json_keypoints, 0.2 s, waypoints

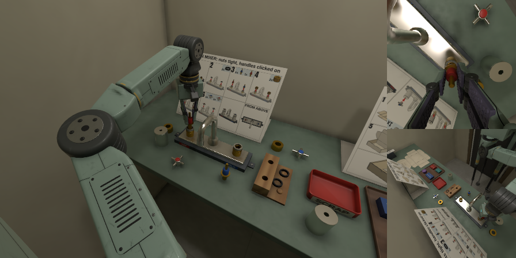R 700 345 120, 0 0 -100, -70 71 0, 19. Base. Head 31 40. Camera 229 44 523, 66 40 -64, 52 -86 0
{"arm": {"points": [699.7, 345.3, 240.0, 713.6, 331.3, 120.1, 686.1, 359.1, 120.0]}, "base": [0.0, 0.0, 0.000], "head": [0.544, 0.691]}

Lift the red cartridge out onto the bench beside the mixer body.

{"arm": {"points": [686.0, 348.6, 260.0, 696.0, 338.6, 140.1, 676.3, 358.5, 140.0]}, "base": [-0.1, -0.4, 0.000]}
